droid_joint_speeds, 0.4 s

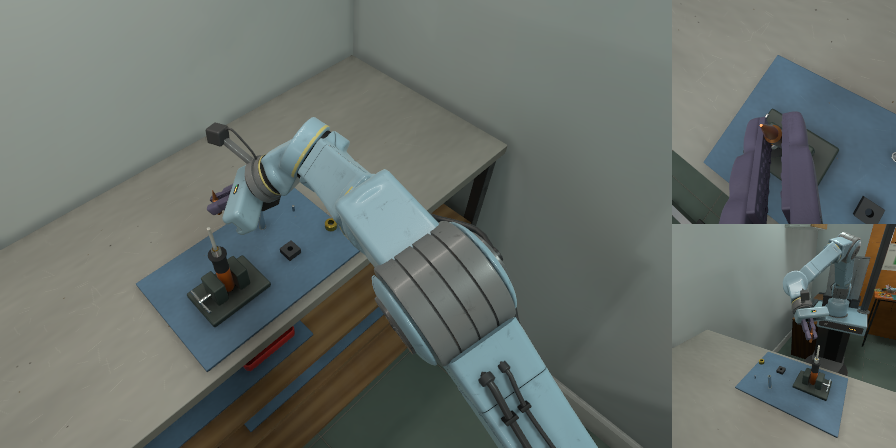R joints -4 45 -26 74 66 64 65, 782 -9 232, 63 52 -57, 64 -77 0, 8. Torso joints 524. Base. Camera 268 225 825, 46 -43 -78, -70 -71 -2

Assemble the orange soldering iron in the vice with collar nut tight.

[-0.12, -0.03, -0.02, 0.12, 0.12, -0.10, -0.03, 1.00, 0.002, 0.000, 0.000, 0.000]
